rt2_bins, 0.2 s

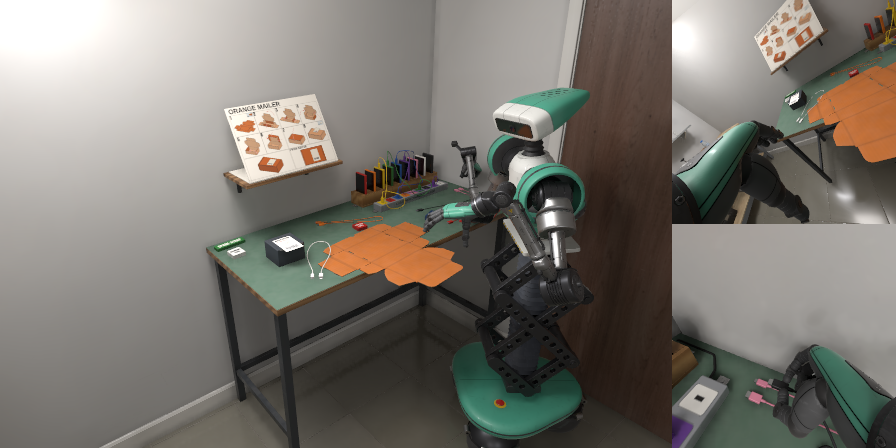R 114 -703 936, 26 -31 -91, -77 -64 -1, 2, tips 18 35 106, 18 59 107, 6 45 65, -10 42 58, -22 41 53. L 370 342 1129, 24 -13 -96, -84 46 -27, 96, tips 15 12 123, 21 -106 124, 4 -106 125, -13 -107 122, -28 -104 102. Base. Camera 599 1631 1763, 7 -91 -42, -100 -6 -4

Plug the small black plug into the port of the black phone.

0 128 128 128 128 128 128 255 128 128 128 128 128 128 128 128 128 128 128 128 128 128 128 128 128 128 128 128 128 0 128 128 128 128 128 128 128 128 128 128 128 128 128 128 128 128 128 128
